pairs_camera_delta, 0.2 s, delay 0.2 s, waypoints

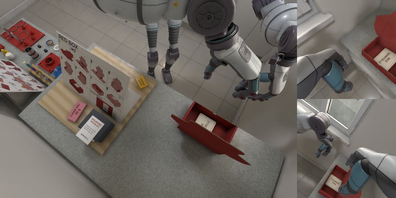R 234 -52 461, 2 38 92, 85 48 -22, 79, tips 21 9 153, 30 107 155, 5 108 154. L 455 -44 673, -34 17 92, -60 -80 -8, 50, tips 21 -23 153, 30 -93 154, 6 -93 155. Base. Camera 1620, -2 -37 -93

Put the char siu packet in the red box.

R: position x=-101 y=-20 z=-3 rotation rx=+0.6 ry=+0.8 rz=+2.2 grip=-1 thumb thumb_x=+0 thumb_y=+0 thumb_z=+0 index index_x=+0 index_y=+0 index_z=-1 middle middle_x=+0 middle_y=+0 middle_z=+0 | L: position x=-1 y=+0 z=+0 rotation rx=+0.0 ry=+0.1 rz=+0.0 thumb thumb_x=+0 thumb_y=+0 thumb_z=+0 index index_x=+0 index_y=+0 index_z=+0 middle middle_x=+0 middle_y=+0 middle_z=+0 | base forward=+0 left=+0 turn_left=+0.0
